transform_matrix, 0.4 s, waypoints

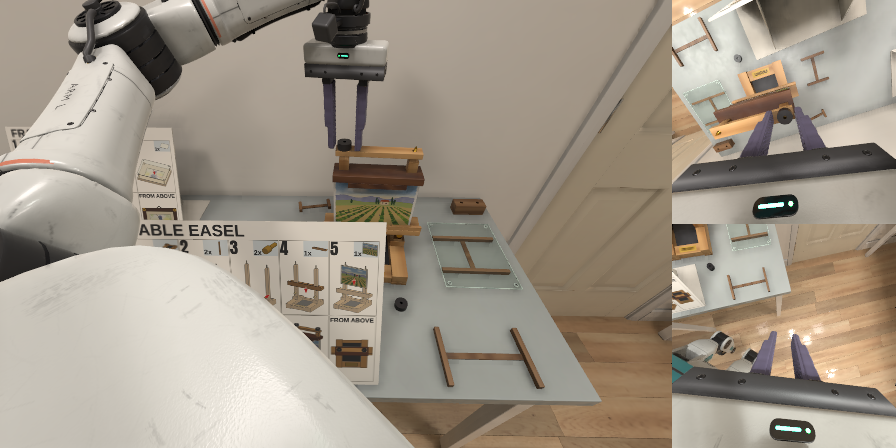R 347 -236 324, 32 14 -94, 39 -92 0, 28. L 492 407 307, 1 -1 -100, -54 84 -1, 41. Base. Head 46 43. Camera 128 59 556, 51 52 -68, 72 -70 0
right matrix: 0.864 0.390 0.317 0.347 0.365 -0.921 0.136 -0.236 0.345 -0.002 -0.938 0.324; gripper: 0.028
left matrix: -0.840 -0.543 0.008 0.492 -0.543 0.840 -0.008 0.407 -0.002 -0.011 -1.000 0.307; gripper: 0.041
base: 0.000 0.000 0.000
head: 0.798 0.751

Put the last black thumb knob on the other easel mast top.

left matrix: -0.815 -0.579 0.002 0.492 -0.579 0.815 -0.004 0.402 0.001 -0.004 -1.000 0.347
head: 0.795 0.752
